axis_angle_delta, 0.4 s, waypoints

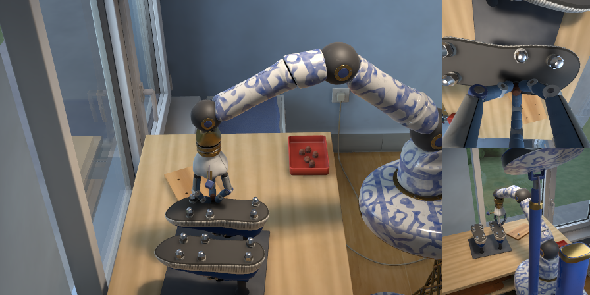R 617 101 171, 0 0 -100, 89 -45 0, 11, tips 0 -14 144, 12 6 145, -11 8 144. Base. Camera 473 1354 1278, 7 -80 -60, -100 -5 -6

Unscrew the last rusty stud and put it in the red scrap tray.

position: 0.0 -0.1 0.3; rotation: 0.00 0.00 1.00 52.0; gripper: 0.0; thumb: 0.0 1.8 -1.1; index: -2.3 -1.3 -1.6; middle: 2.3 -1.3 -1.7
base: 0.0 0.0 0.0
